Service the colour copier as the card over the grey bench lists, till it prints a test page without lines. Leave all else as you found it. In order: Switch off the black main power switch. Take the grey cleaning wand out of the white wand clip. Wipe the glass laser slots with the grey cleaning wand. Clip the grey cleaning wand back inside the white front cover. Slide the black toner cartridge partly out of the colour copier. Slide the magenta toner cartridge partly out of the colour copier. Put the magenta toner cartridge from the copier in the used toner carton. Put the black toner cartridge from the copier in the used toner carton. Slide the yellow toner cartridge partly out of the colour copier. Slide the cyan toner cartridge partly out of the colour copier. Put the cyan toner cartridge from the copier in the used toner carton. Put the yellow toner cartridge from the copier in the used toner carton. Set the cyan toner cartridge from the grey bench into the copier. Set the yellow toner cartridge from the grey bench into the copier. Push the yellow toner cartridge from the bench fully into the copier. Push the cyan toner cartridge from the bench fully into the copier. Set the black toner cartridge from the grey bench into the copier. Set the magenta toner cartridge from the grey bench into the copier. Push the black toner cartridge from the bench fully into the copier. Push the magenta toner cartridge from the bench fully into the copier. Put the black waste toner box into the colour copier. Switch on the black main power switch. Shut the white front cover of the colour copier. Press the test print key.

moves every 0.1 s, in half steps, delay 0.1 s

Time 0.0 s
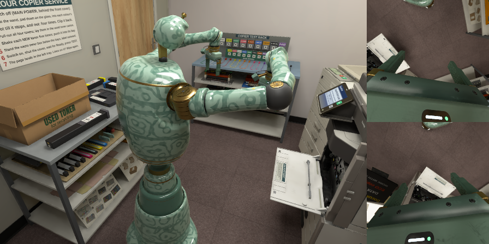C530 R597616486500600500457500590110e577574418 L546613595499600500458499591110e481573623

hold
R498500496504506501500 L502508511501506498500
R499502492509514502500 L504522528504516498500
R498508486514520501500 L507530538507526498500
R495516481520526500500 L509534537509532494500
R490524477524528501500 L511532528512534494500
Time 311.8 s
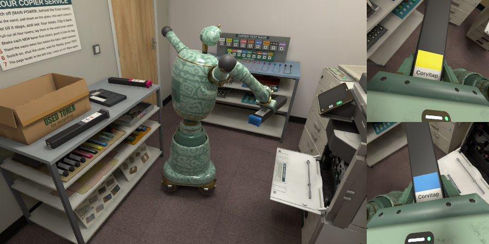C530 R637668573544575549574500433062e557581539 L541668794566575498498499400062e466577759

B513493479
B516490472
B520488466
B523487462
B526485457
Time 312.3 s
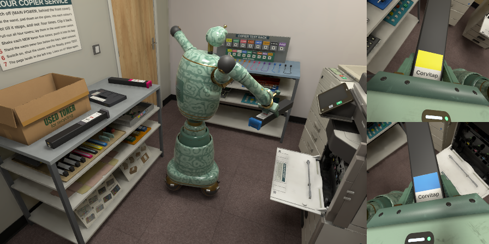C530 R639668560549575544567500426062e556581535 L566668789566575492488499401062e485577762

B528483452
B530481447
B532481445
B534480443
B535479441
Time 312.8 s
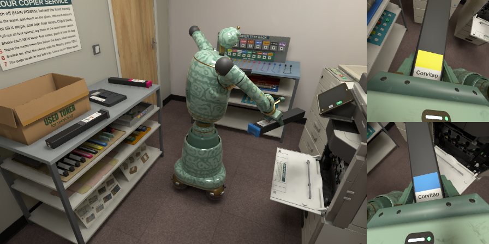C530 R638668534557575534551500414062e551581526 L610668774563575479469499405062e524577763

B535478440
B535478439
B534479441
B534480442
B533480444
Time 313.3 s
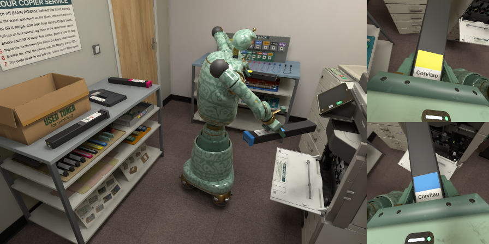C530 R630668505563575520530501405062e543581517 L658669744556575465448499414062e571577753

B531481446
B529482450
B527484454
B525485458
B521488464
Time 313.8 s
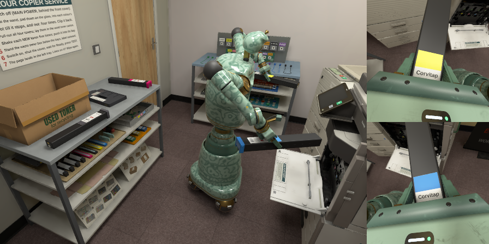C530 R618668482566575508511501401062e535581510 L692668712549575455433499426062e609577737

B517490470
B514492476
B511494482
B507496489
B503498495
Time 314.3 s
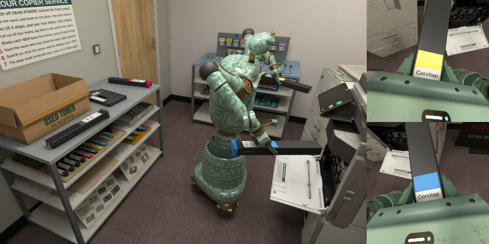C530 R611668472566575501502501400062e530581508 L706669693544575451426499433062e628577725

hold
hold
hold
hold
hold
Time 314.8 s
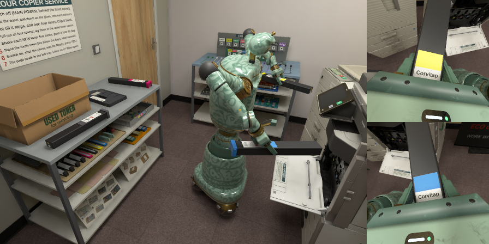C530 R610668472566575501501500400062e530581507 L706669693544575451426499433062e630577724

hold
R506520509 L502518484502500501500
R514548515499502502500 L507542465503502502500
R524572521500502503500 L510562450504502505500
R529580525500504503500 L508572446506500505500
R531582529500506503500 L501578446505498504500
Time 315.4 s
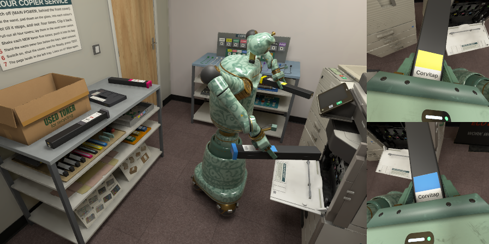C530 R613678474565576500500500400062e533586501 L708677686542578453426499433062e639580725

R533582530500508503500 L497580448503494502500
R535582529500510503500 L495580451502490501500
R537580531500514503500 L492582454500488503500
R537580533502516501500 L489586454499484502500
R536578535503518500500 L489584459498482499500
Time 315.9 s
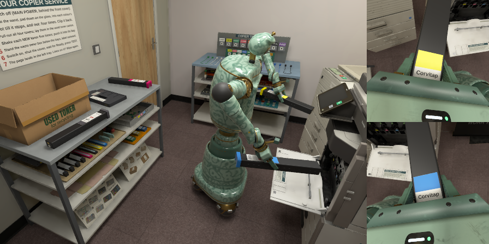C530 R623702482562578493489500401062e546601484 L708701672542581460431500427062e658598729

R538576536501520496500 L487584460496480495500
R537576538499520494500 L491586458495476494500
R535576539498520493500 L497584458493474492500
R531572541499520492500 L497580460492474491500
R523558535499516492500 L500562467494480491500
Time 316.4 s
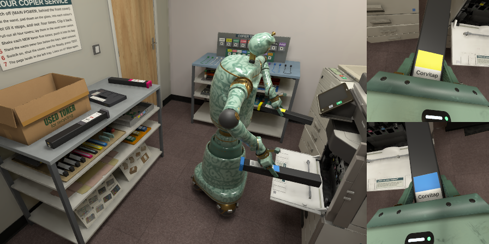C530 R633725491561577480469500405062e554632477 L706726661554578468450500414062e665632730

R513538525499510494500 L503540477496486492500
R505516514498506496500 L501518488
R501500506498502499500
hold
L500494500
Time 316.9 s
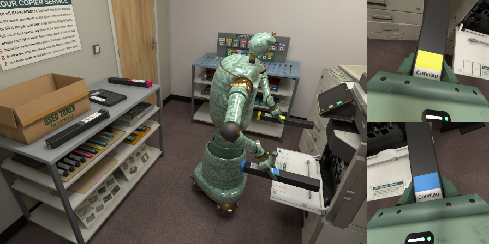C530 R637735497562574474460501409062e557647479 L707736656561574473460499408062e666648725

hold
hold
R498496499
L497496500
hold
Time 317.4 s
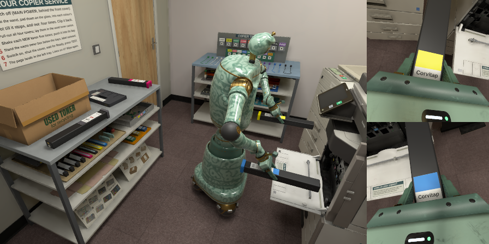C530 R637735496562574474460501408062e557647479 L707736656561574473460499408062e666648725

hold
hold
R410496539 L411496541
R336496571 L336496574
R371492560 L370492555
R469496514 L469496511
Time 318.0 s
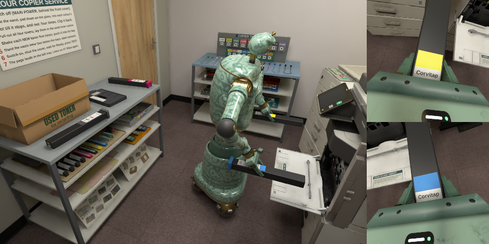C530 R615734506563573473459501409062e552643480 L685736665563573472460499408062e661644729

R587502461 L589502462
R655500432 L656500433
R619492450 L617490448
R528488489 L528488486
R410492539 L411492541
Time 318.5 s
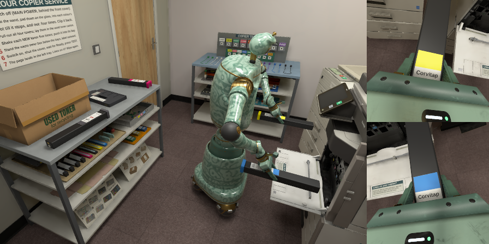C530 R637735496561575474460501408062e557647479 L707736656561575473460499408062e665648726

R340494569 L340496572
R380494555 L378496551
R472498514 L470498510
R587502461 L588502464
R656500430e548540493 L656498433e539536469
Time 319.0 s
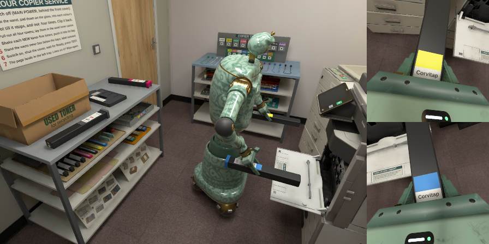C530 R617735505561575474460501408062e550642480 L687736664561575473460499408062e660643730

R622492449 L621490446
R531488489 L530488487
R410492539 L410492542
R338494571 L338494571
R378496555 L378496551
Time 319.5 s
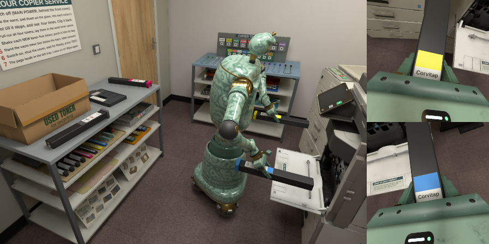C530 R624734502563573473459501409062e554645480 L694736662563573472460499408062e664646727

R470498513 L472498511
R586502460 L588502464
R656500430 L656500433
R622492449 L618492447
R528488489 L528488486
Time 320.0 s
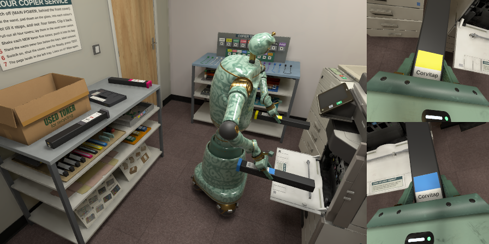C530 R635735497561575474460501408062e555646480 L705737656560575473459499409062e664647727

R410492539 L410492539
R338496571 L340496572
R378496555 L377496552
R472498514 L472498511
R587502461 L588502464
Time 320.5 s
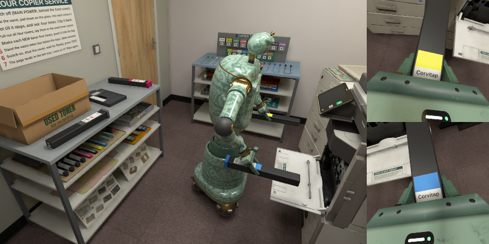C530 R614734506562574473460501409062e550642480 L684735666562573472460499408062e660643730

R656498430e546538495 L656498433
R617490448 L618490447
R528488489 L528490486
R407496540 L409494541
R340496569 L340494572
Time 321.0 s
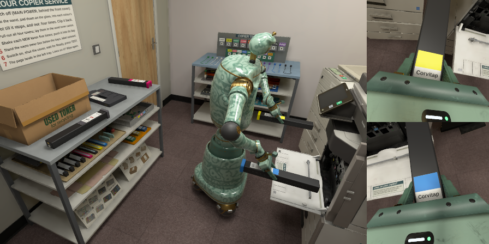C530 R634734497562574473460501409062e557647479 L704736657562573473460499408062e664648726

R379494556 L377494552
R472498514 L472498511
R586502460 L588504464e525516484
R656500430 L656500433
R619492450 L618490447
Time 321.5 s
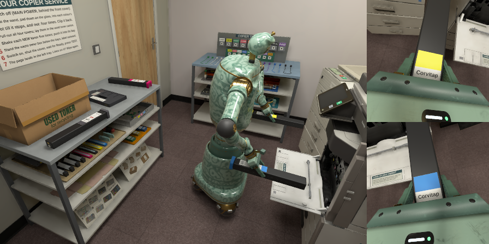C530 R626735501561575474460501408062e552643480 L697737660560575473460499409062e662644729

R543488483 L543488480
hold
hold
hold
hold
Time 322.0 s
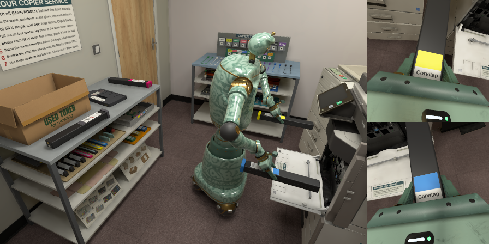C530 R637734496562574474460501408062e556648480 L707736656561574473460499408062e665648726

R514490521498498496500 L492488474500498500500
R532484544 L484482445
R548480562498498496500 L478476420500502500500
R557478574498496493500 L470472407500508500500
R559476578498496493500e541564521 L468470403500512497500
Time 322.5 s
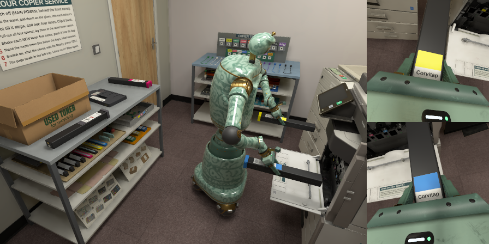C530 R645732506563573473461500408062e560655481 L703733642560575473460500408062e666655722

R558474576498496493500 L469470401498516496500
R558476576499494492500 L478468400495516494500
R558476576499496492500 L489466399493514490500
R558476576498496493500 L506466399492506487500
R559476578498496493500 L523466407491498486500
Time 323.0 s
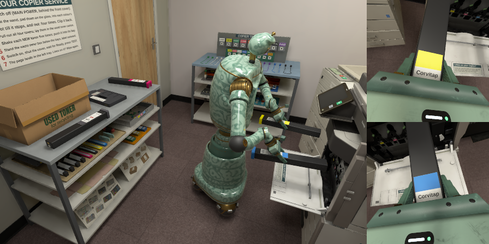C530 R661727527568569474464501407062e572673490 L698725615560571463448500415062e669672708

R558476579499496494500 L526470429491494488500
R556474578499496494500 L519478455493494490500
R556474578498496493500 L510486477
R554476574498496493500
R542480560499498494500 L499494502
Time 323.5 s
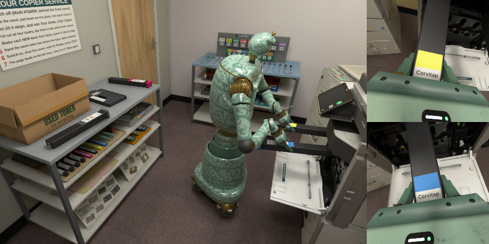C530 R678721548571565475467501406062e588688506 L704721600567564463452500412062e670682693

R529484542499498494500e537510533
R511490521
hold
hold
hold
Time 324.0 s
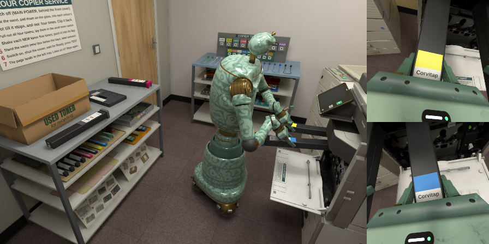C530 R683719555573564476468501405062e596691514 L704721601567564463451500413062e670682694

hold
R519492492500502500500 L518494493498500499500
R539490482 L535490484
R543490480 L540490480
R532492484 L531492486
R519492492 L522492491
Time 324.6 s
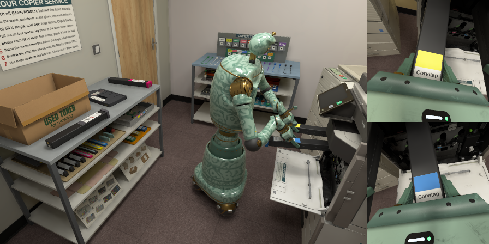C530 R690719552572565476467501406062e600690514 L710720598567564462451499413062e673681691

R509494494 L511494496
R502500494 L508500503
R496504489 L503504510
R493508490 L502508514
R493508490 L503508512
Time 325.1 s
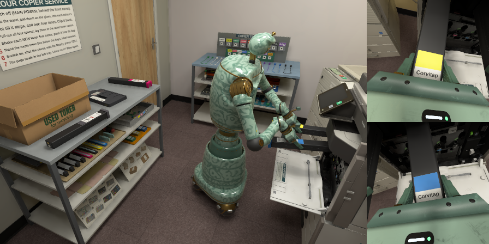C530 R693720550573564476467501406062e602688512 L714721597567564462451499413062e675680690

R499500492499502502500 L506500505500498500500
R507490498500506503500 L505490496502494504500
R515482504502510507500 L505482486502490507500
R517476508504510508500 L505476484504490508500e513506467
R516480502 L507480488
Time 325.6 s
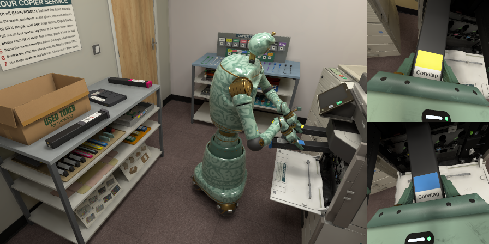C530 R694720549571566475467501406062e603688513 L715721597566566464452499412062e676680689

R511492496500504500500 L509492494500496500500
hold
R508496493 L508496499
R509496494 L510494497500496500500
R520488497500506503500 L514488488500494503500
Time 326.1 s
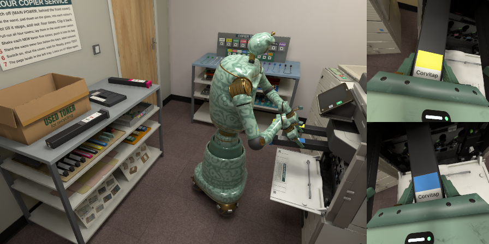C530 R695718550568569475465501406062e605689515 L715719595565568466454499411062e677680687

R531480499501508506500 L521480479504492505500
R549478492501508506500 L536478469504490505500
R565480484502508504500 L555480464502492504500
R584486469 L580486460
R597494458 L598492457498498499500
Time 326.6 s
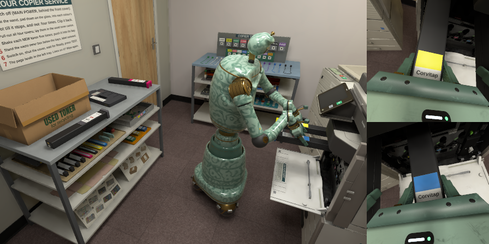C530 R702714550562573473460501408062e614688521 L719715590562573472459499409062e680681677

R591496456 L595494461
R573496463 L577494468
R547494478 L549494482
R525498487498502499528 L529498492500500497528
R514498491
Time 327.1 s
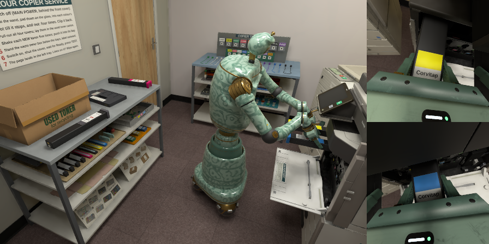C530 R720714543562574473459501409062e625680520 L737715582561574472459499409062e687676668

hold
hold
L496498499
hold
R496498502500498500500 L496498502
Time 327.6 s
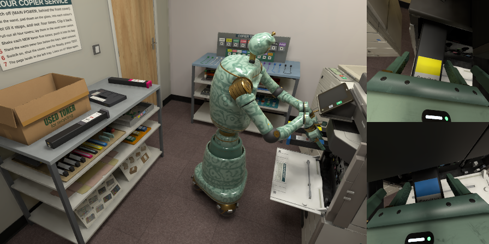C530 R722714542562573472459501409090e626680520 L739715581562573472459499409090e688676667

R473488512500494497500 L476488512500500497500
R447476523498492496500 L450476522498502496500
R427466533498490493500 L430464530498504493500
R415462539496486492500 L418460535498504493500
R409464541497482490500 L411464538496504492500
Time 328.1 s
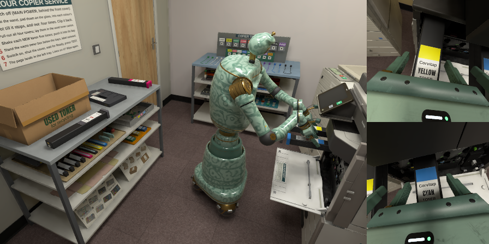C530 R712709546566571475464501407090e619683517 L730710585564571470458499409090e685677674

R407470540498478489500 L410468539494506491500
R410482539497474488500 L409478541494508488500
R415492539496470485460 L407490540494510485460
R419498537498466486460 L407498540492512484460
R419500537499466484460 L407504540492512484460
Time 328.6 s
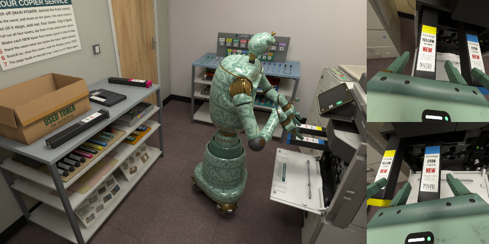C530 R688703557578562490486501401078e601686508 L705703596568562461451499413090e675680688

R421504535501466483460 L417514537491512483500
R427510533501468483462 L429524531488512483500
R454528521503474482500 L459538517488508483460
R481546508505480481500 L490548503489506484460
R505546496503486482500 L519538492492504487468
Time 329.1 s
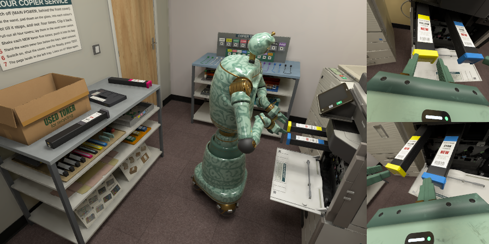C530 R669705566586548514515501401000e585680496 L686708605573546449443499418032e665679703

R525534487502492487500 L539520485494500491500
R546520479502500491500 L558510476495498494500
R563508473500506493500 L577504468498496493500e534500468
R595506457499518492500 L605498457496492492500e539502455
R621500444497530488500 L620498451494488491500e538506446
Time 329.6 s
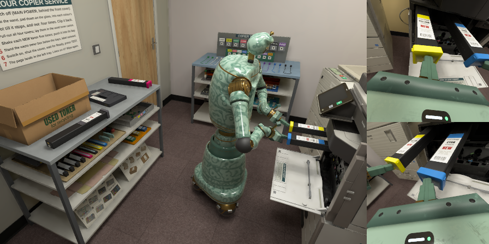C530 R675713563590538520521501402000e584679495 L694714601576537446442499418000e668679699

R624498443497536488500 L622496449494488488500
R625496442498538486500 L620494451494488488500
R623496440498538486500 L622494452494488488500
R620496441497536488500 L619496452493488490500
R620496441497536488500e581510562 L619496452493490490500
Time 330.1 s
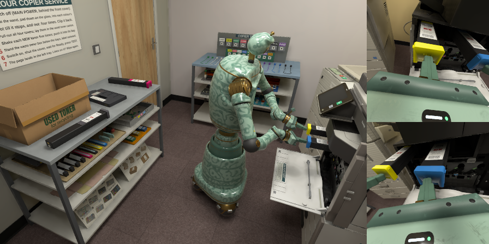C530 R703714551596527493493499400000e598687507 L721714589584526452450500413000e676681685

R620496441500536487500e588502567 L619496452496490489500
R618496441498536489500e590492573 L618496454496488489500
R610498445498532489500e591482572 L611496456494488491500
R592498452500522493500 L595496464
R571498459 L576498472
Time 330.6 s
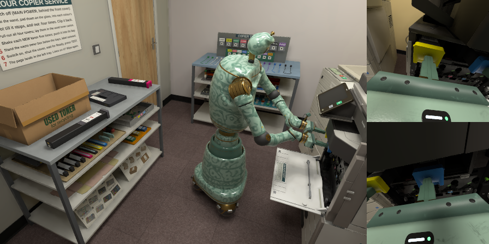C530 R731713539592515464464500407000e619687526 L747714577590515459458500409000e682681666

R553498467500506500500 L557498481
R539500475 L544498485
L532498491
R516500485
hold
